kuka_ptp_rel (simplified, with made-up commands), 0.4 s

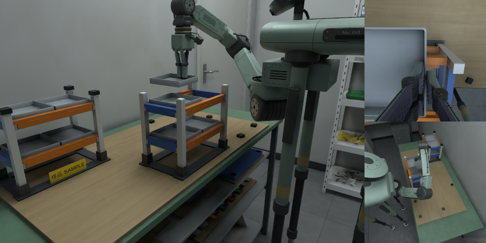R joints 47 121 -51 106 133 -112 79, 536 117 317, 1 0 -100, 1 -100 0, 2. Torso joints 612. Base. Camera -86 964 461, 57 -76 -31, -80 -59 -1

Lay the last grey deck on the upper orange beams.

PTP_REL {A1 6.70, A2 -2.00, A3 7.49, A4 11.18, A5 6.13, A6 2.43, A7 7.04}
GRIP(0.0)
